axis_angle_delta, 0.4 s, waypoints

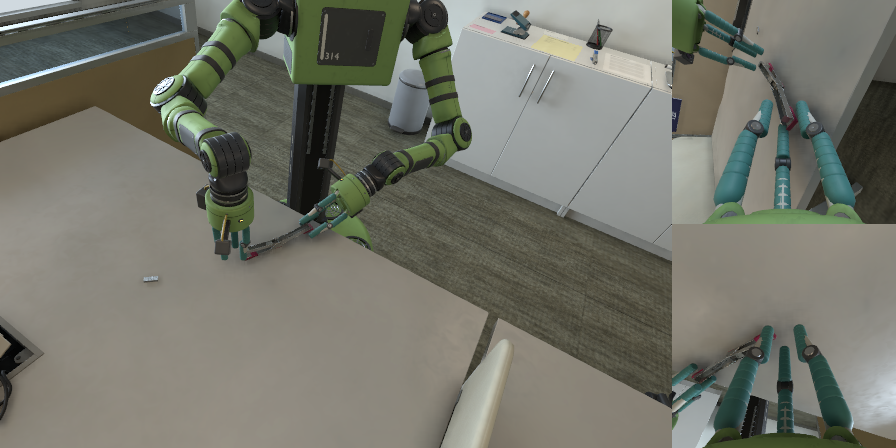R 536 -312 34, 0 2 -100, 36 -93 -2, 28. L 473 -149 27, 32 -85 -41, -88 -12 -46, 32. Camera 1090 -323 647, -68 26 -69, 24 96 13

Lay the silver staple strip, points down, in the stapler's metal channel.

right position: 1.5 -8.3 4.4; rotation: -0.43 -0.07 -0.90 11.2; gripper: 2.1
left position: 0.0 0.0 0.0
